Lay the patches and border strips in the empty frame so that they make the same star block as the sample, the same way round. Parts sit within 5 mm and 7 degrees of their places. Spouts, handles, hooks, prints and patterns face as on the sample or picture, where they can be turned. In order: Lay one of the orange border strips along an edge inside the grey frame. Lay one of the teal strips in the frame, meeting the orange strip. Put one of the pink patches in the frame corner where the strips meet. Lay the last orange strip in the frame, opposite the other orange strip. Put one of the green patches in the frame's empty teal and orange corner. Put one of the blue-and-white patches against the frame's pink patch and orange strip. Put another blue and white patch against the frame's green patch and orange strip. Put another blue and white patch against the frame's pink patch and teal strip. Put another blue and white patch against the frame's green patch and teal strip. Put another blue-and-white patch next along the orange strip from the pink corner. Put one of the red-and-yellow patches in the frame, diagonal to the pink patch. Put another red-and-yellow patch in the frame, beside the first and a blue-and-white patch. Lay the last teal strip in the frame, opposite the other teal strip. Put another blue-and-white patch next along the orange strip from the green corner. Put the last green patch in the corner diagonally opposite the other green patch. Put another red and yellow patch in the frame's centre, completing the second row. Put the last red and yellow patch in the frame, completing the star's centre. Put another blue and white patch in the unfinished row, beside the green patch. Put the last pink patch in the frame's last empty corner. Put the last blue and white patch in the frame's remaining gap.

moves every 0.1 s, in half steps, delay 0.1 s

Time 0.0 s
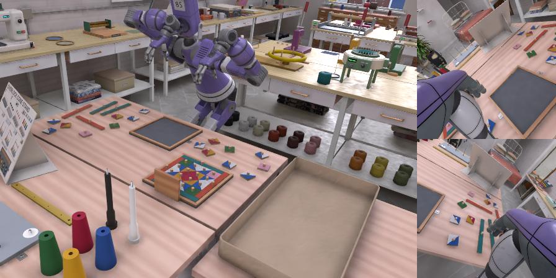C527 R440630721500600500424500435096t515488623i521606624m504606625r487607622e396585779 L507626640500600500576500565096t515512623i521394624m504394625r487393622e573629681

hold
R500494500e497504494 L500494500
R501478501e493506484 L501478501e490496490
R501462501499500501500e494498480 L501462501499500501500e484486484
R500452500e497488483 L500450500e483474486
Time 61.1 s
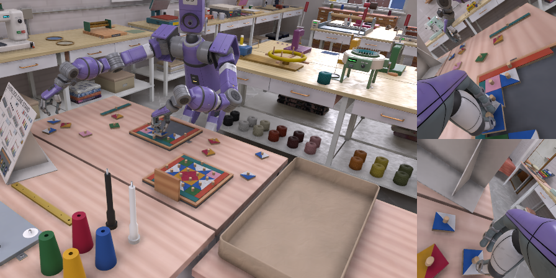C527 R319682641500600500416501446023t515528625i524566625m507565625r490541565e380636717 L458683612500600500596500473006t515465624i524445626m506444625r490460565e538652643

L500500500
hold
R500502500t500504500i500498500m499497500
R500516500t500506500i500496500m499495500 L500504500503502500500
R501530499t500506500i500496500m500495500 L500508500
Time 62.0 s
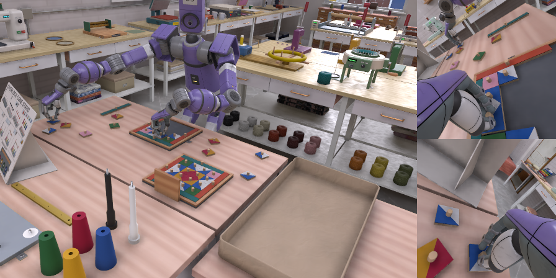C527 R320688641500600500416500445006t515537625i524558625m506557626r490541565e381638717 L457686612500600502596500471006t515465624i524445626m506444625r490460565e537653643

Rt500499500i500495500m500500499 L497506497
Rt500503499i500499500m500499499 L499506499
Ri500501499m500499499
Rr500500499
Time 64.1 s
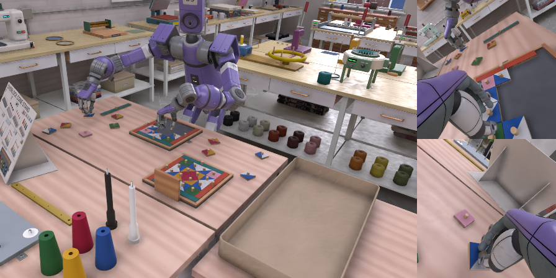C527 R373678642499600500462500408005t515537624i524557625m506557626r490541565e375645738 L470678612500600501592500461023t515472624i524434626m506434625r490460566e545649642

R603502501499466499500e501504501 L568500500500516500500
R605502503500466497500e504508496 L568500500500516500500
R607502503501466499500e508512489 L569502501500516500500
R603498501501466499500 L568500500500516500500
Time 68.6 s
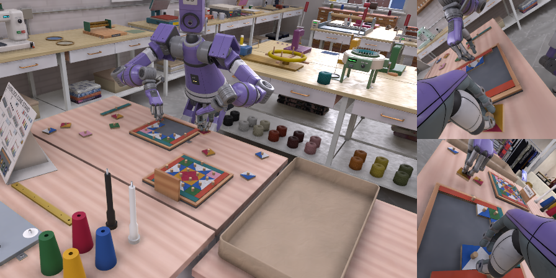C527 R446679644498600498544499410023t515528625i524566626m506566626r490541565e388654720 L506678616501600499595499468005t515464624i524445625m506443626r490460565e579642655

R414494490500536500500 L458500511501460501500
R409498491500540500500 L456500510500458500500
R408500490500540500500 L456500510499458501500
R411500490500538500500 L458500511499460501500
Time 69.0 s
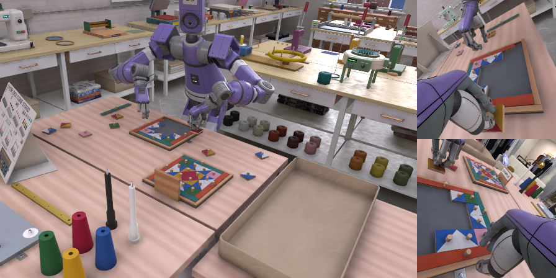C527 R428678642498600498518498402023t515528625i524566626m506566626r490541565e383652726 L497678618501600500600499497005t515464624i524445625m506443626r490460565e579644656

R411502490500538500500e483486523 L459500510500460500500
R411500490500538500500 L458500508500460500500
R409500489500538500500 L456498510500460500500
R411502490500538500500 L458500511500460500500
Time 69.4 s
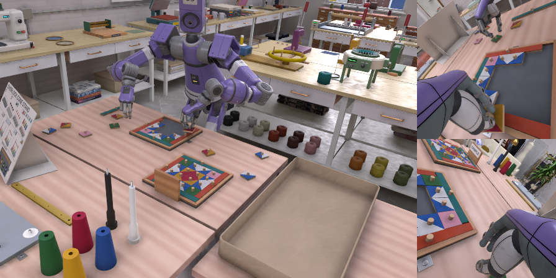C527 R407678639498600499487499401023t515528625i524566626m506566626r490541565e380650730 L487678620501600500596499529005t515464624i524445625m506443626r490460565e576646655

R411500490499538501500 L458500511500458503500
R411500490500540500500 L458500511500458503500
R408500490500540500500 L456500510500458500500
R409500489500538500500 L458500508500460500500
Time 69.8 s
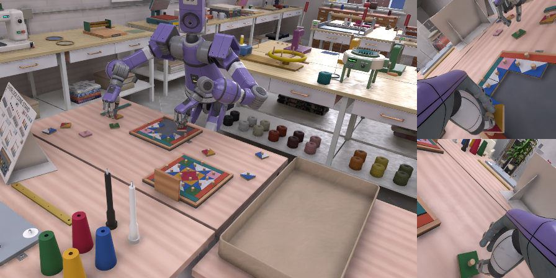C527 R388678637499600500460499409023t515528625i524566626m506566626r490541565e379648731 L478678622500600500583500556005t515464624i524445625m506443626r490460565e568652653

R411500490500538500500 L458500511500460500500
R411498490499538501500 L458500511500460500500
R411500490499538501500 L456498510500460500500
R411500490500538500500e500484477 L456500510500460500500
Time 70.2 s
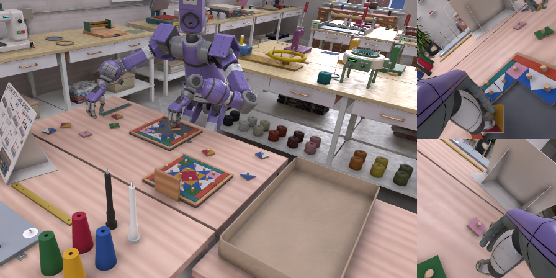C527 R372678635499600500439499421023t515528625i524566626m506566626r490541565e380647728 L470678624500600500566500575005t515464624i524445625m506443626r490460565e554658651

R409500489500540500500e503480472 L458500511500458500500
R411500490500538500500 L458500511499460499500
R409500489500538500500 L456500510499460499500
R411500490500538500500 L458502511500460500500
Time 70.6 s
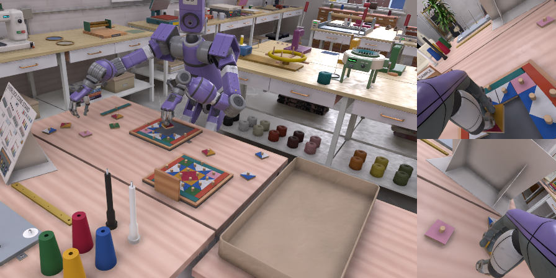C527 R350678633500600500417500444023t515528625i524566626m506566626r490541565e381643721 L460678626500600500538500593005t515464624i524445625m506443626r490460565e538662650

R429502491500532500500 L466504508500468500500
R445506493499524501500 L475510506500476500500
R467516496499514501500 L484522504500486500500
R486524497 L493530501500494500500
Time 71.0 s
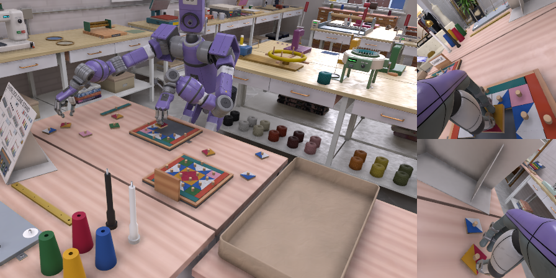C527 R339679632501600500409501459023t515528625i524566626m506566626r490541565e384639713 L455679628500600500520500598005t515464624i524445625m506443626r490460565e528664651

R496518499499502501500 L499524501
R500508500
hold
hold
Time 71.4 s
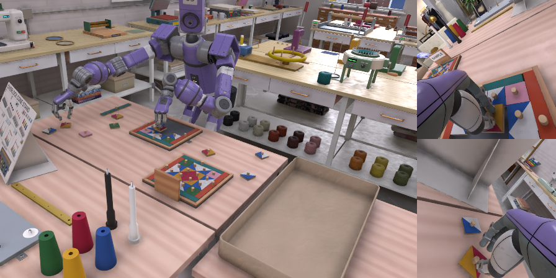C527 R338682631500600500408500461023t515528625i524566626m506566626r490541565e385640713 L454683628500600500519500598005t515464624i524445625m506443626r490460565e528666652

R500516500t500504500i500496500m500497500 L499504501497492500500
R501532499t500507500i500493500m500494500 L499508501497486500500
R501534499 L499514501
R501524499t500506500i500493500m500494500 L500516500
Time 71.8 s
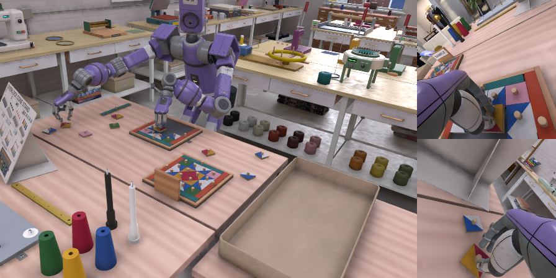C527 R338686631500600500408500461014t515533625i524561626m506562626r490541565e385642713 L454684628500600499513501599005t515464624i524445625m506443626r490460565e527667653

R501514501t500505500i500493500m500494500 L499514499
R500508500t500501500i499493500m500494500 L497510497e500498497
Rt500501499i499497499m500499499 L496506499e499496496
R500502500t500503499m500500499 L499504499500498500500
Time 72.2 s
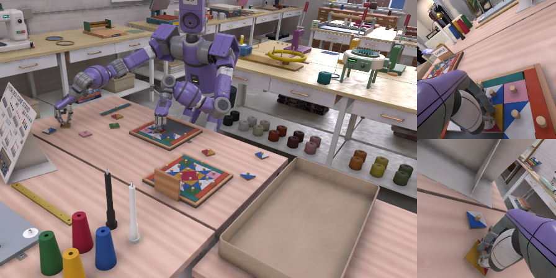C527 R338689631500600499408500461005t515536625i524554626m506556626r490541565e386643713 L454687628500600499513501599005t515464624i524445625m506443626r490460565e527667653

Rm500500499r500500499
L500502500
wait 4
R499502501
hold
hold
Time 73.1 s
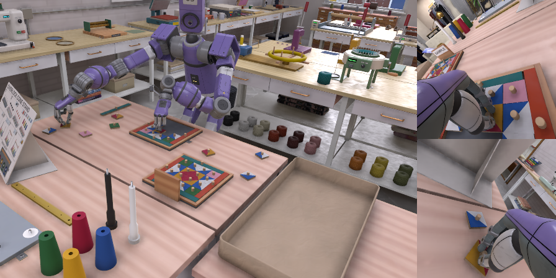C527 R338689631500600499408500461004t515537625i524555626m506557625r490541565e386643713 L454687628500600499512501599005t515464624i524445625m506443626r490460565e527667653

hold
R500484500 L500500500t501499500i500501500
R501464501 Lt500501500i500501500
R511452500500494500500 L500498500i500499500m500499500
R523454500500488500500 L500498500t500502500i500498500m500498500
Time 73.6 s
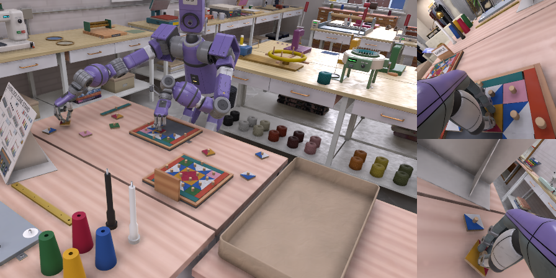C527 R339683632500600500409500459005t515537625i524555626m506557625r490541565e384641714 L454687628500600499512501599006t514465624i524445626m506443625r490460565e527667653

R541466501500478500500e482496527 L500496500t500502500i500497500m500497500
R559480503501468499500 L500492500t500503500i500497500m500496500
R569492504501462499500 L500482500t500507500i500491500m500492500r500500501
R572498504500460500500 L503472500t501505500m500494500
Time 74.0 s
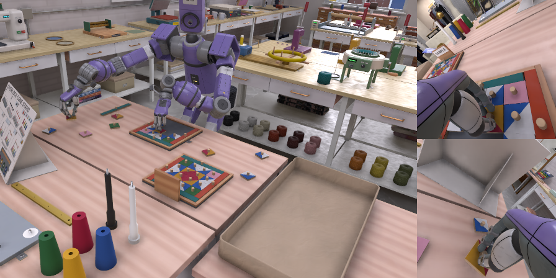C527 R350678632500600500419500441005t515537625i524555626m506557625r490541565e381642721 L454685628500600499512501599015t514469624i524440626m506438625r490460565e526666653

R574500503500460500500 L513466496500498500500
R575500504501460499500 L527464490500494500500
R574500503501460499500 L552474482500490500500e540476477
R574500503501460499500 L571486475500486500500e566468473
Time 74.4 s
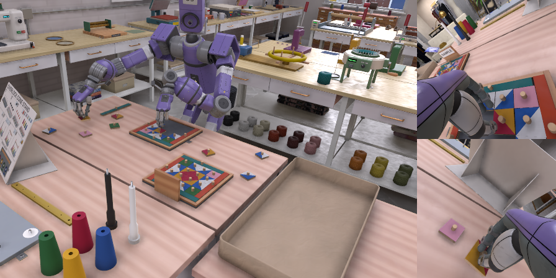C527 R365678633499600500439500421005t515537625i524555626m506557625r490541565e380645726 L459679626500600499508501600023t515472624i524435626m506434625r490460566e530663650

R575500501499458499500 L585494469500482500500e579472483
R574500503499460499500 L589498468500482500500e576484497
R572502504501460499500 L591502469501482499500e576492506
R574500503501460499500 L591500469501480499500e572490510
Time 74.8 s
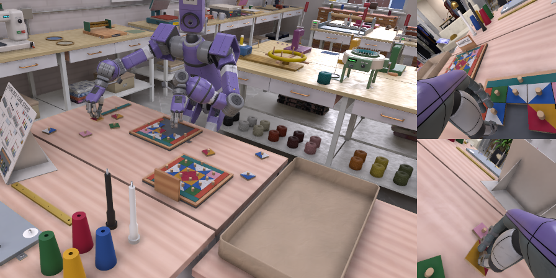C527 R383678634500600500469500405005t515537625i524555626m506557625r490541565e379647729 L480678619500600499493501600023t515472624i524435626m506434625r490460566e546659649

R574500503500460500500 L589498468500480500500e572486513
R572502504500462500500 L588500469500482500500e572484516
R572502504501460499500 L591502469500482500500e572482518
R574498503500460497500 L591500469500482500500e571478520
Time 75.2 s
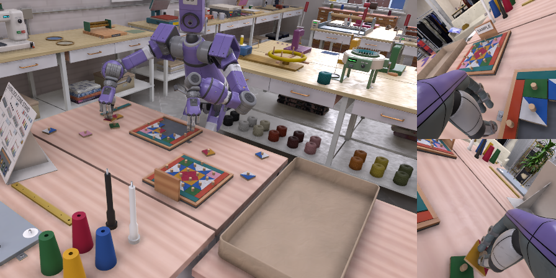C527 R398678635500600500497500400005t515537625i524555626m506557625r490541565e380648729 L499678612500600499480501598023t515472624i524435626m506434625r490460566e562656652

R574498503499460499500 L589500468500482500500e566474521
R574500503500460500500 L589500468501482499500e562470523
R574500503501460499500 L589500468501480499500e561466524
R574500503501462499500 L588500469499480499500e558464524
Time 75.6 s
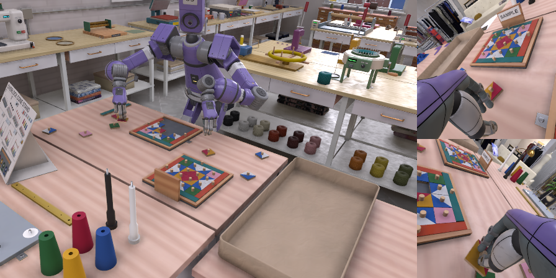C527 R412678635500600500523500403005t515537625i524555626m506557625r490541565e381649726 L515678606500600500468500595023t515472624i524435626m506434625r490460566e576650657

R572500504500462500500 L588500469499482499500
R572500504500460500500 L591500469500482500500
R574498503500460500500 L591498469500482500500
R574500503501460499500 L591500469500480500500
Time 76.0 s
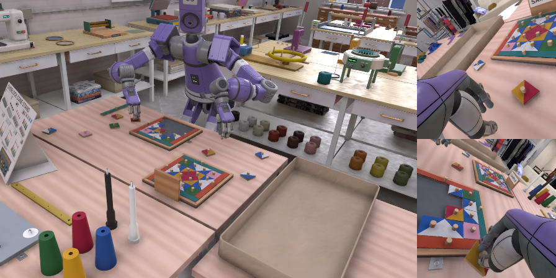C527 R429678636499600500552500415005t515537625i524555626m506557625r490541565e385650721 L536678599500600500455500589023t515472624i524435626m506434625r490460566e587641663

R574500503501460499500 L589500468500480500500
R571500503500460500500 L588500469500482500500
R575502504500460500500 L591500469500482500500e531442517
R574500503500460500500 L591500469500482500500
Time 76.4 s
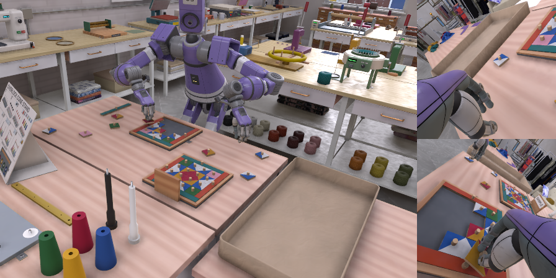C527 R442678637500600500572500431005t515537625i524555626m506557625r490541565e390651714 L553678593500600500444500583023t515472624i524435626m506434625r490460566e594631667

R574500503500460500500 L591500469499482499500
R571500503500462500500 L585500469499482499500
R559504503501468499500 L572502473500484500500
R547508501500476497500e521498476 L557508480500488500500
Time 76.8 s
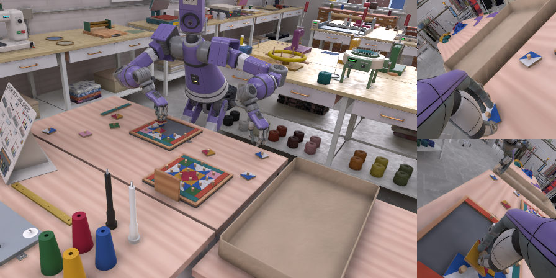C527 R458679638500600500589500455005t515537625i524555626m506557625r490541565e396651706 L572678587499600500433499575023t515472624i524435626m506434625r490460566e597623669

R527522501499486499500 L534518489
R513530501500492500500 L516524496499496499500
R504524501 L504518499500498500500
L501508499
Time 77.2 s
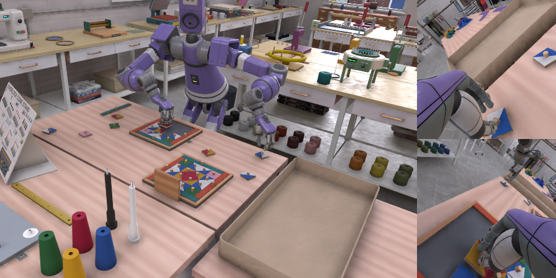C527 R461683638500600500591500459005t515537625i524555626m506557625r490541565e399652705 L575682585500600500432500573023t515472624i524435626m506434625r490460566e597624669

hold
hold
hold
Le497522503
Le494550508
